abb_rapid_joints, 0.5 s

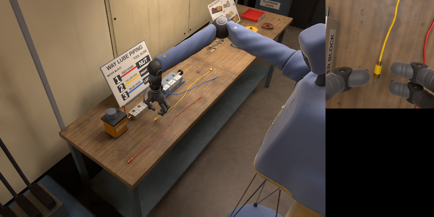R joints 100 10 -114 82 -71 10 -27, 844 38 69, 3 -5 -100, -99 -15 -2, 27, tips 0 -25 159, 15 24 160, -15 24 160. Torso joints 766. Base. Camera 3 1018 1294, 46 -57 -68, -79 -61 -2
MoveAbsJ [99.5,9.6,-114.1,81.6,-71.4,9.5,-26.7], vmax, fine, tool0;
g_MoveTo 26.9;
Set_thumb [0.0,-25.3,158.5];
Set_index [15.2,24.0,159.7];
Set_middle [-15.2,24.1,160.0];
Set_torso [765.7];
Set_base [0.0,0.0,0.0];

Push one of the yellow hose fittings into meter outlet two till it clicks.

MoveAbsJ [96.5,11.7,-110.9,80.3,-71.2,9.7,-15.2], vmax, fine, tool0;
Set_index [15.2,24.5,159.9];
Set_middle [-15.2,24.1,160.1];
Set_base [0.0,0.1,0.0];
